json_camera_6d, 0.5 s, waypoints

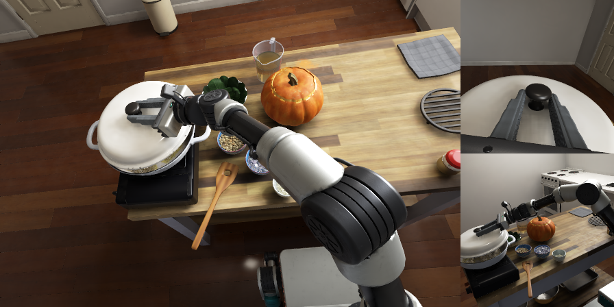R -259 -116 731, -85 -7 52, 31 -87 38, 39. Camera 819, -13 -45 -88
{"arm": {"position": [-0.259, -0.116, 0.731], "rotation": [-0.429, -0.487, -0.761, 0.307, -0.871, 0.384], "gripper": 0.039}}

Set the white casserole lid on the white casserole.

{"arm": {"position": [-0.264, -0.114, 0.734], "rotation": [-0.415, -0.483, -0.771, 0.308, -0.872, 0.381], "gripper": 0.030}}
